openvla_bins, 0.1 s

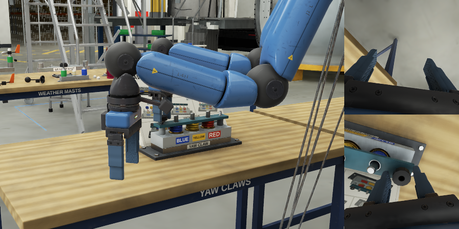R -33 7 1463, -1 97 22, -53 19 -83, 46. L -100 108 932, -1 97 22, -21 22 -95, 94. Base. Camera 463, 1 -97 -22

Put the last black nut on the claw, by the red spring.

129 121 128 128 128 128 140 128 128 128 128 128 128 255 128 128 128
